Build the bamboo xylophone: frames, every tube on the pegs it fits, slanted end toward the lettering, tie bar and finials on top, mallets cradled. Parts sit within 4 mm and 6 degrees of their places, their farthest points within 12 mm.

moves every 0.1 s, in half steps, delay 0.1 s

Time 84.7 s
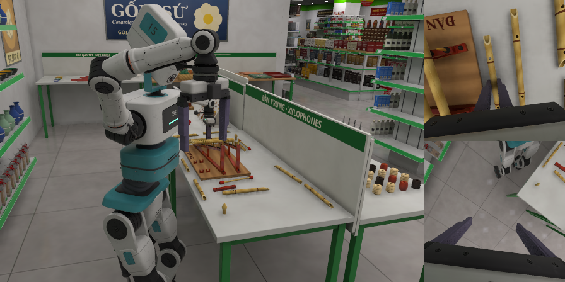C518 R497574471500600500573500569128e428531488 L498677791500600501473499596017e450588735

L512410433
L518418408
L522430392e451476487
L523442385e461486488
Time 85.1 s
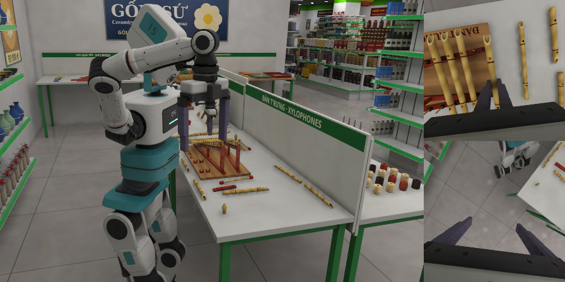C518 R497574471500600500573500569128e428531488 L501659775500600502473498596017e437580733

L524452379
L523462377
L521482386
L518504404496498500500
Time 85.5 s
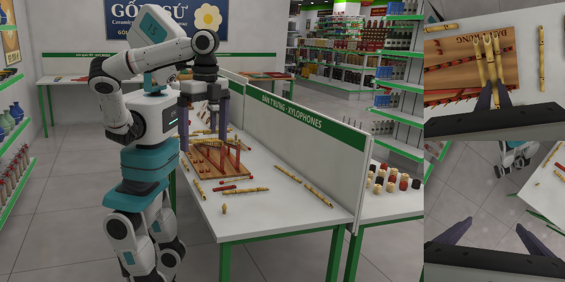C518 R497574471500600500573500569128e428531488 L506649749500600502473498596017e433577731

L513522439
L506530471
L503520489
hold
